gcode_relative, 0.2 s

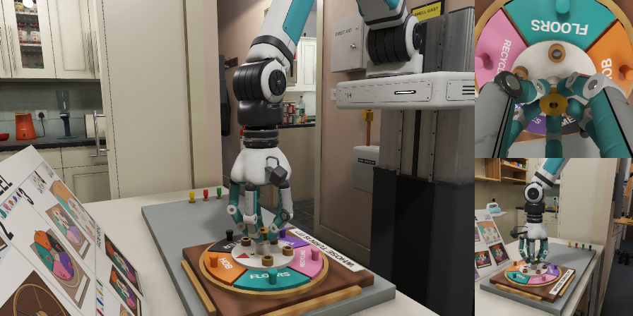R 576 194 101, 0 1 -100, 38 -92 -1, 24, tips 0 -20 146, 18 -6 146, 11 16 146, -12 17 147, -19 -6 146. Base. Camera 827 670 319, -39 -90 -16, -92 40 -3

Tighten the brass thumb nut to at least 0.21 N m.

G91 G1 X-0.7 Y-0.4 Z0.1 A-0.1 B0.1 C-2.5 S8.6
M100 (thumb) 0.0 8.8 -6.0
M100 (index) -11.1 3.8 -8.3
M100 (middle) -7.1 -10.0 -8.1
M100 (ring) 7.1 -11.0 -9.2
M100 (little) 11.8 3.0 -8.9
